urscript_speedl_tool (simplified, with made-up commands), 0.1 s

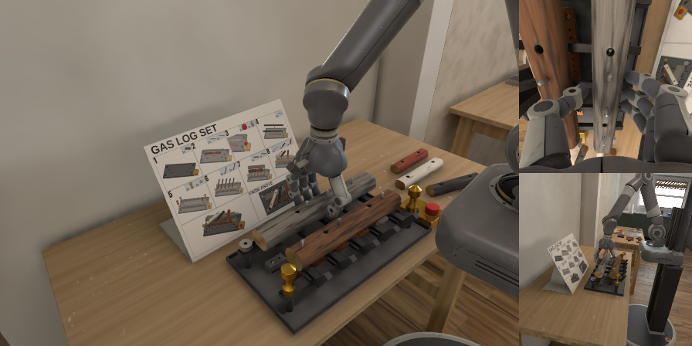R 115 527 684, -1 100 3, -59 -3 81, 60, tips 0 -43 176, 30 41 178, 0 41 179, -30 41 178. Base. Camera 644, -3 54 84, 100 6 0

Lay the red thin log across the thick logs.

speedl(in_tool([-0.113, 0.019, -0.145, 0.00, 0.00, 0.00]), a=5)
rq_move(155)
set_thumb([0.000, 0.010, 0.000])
set_index([0.000, 0.000, 0.000])
set_middle([0.000, 0.000, 0.000])
set_ring([0.000, -0.011, -0.002])
set_base([0.000, 0.000, 0.00])
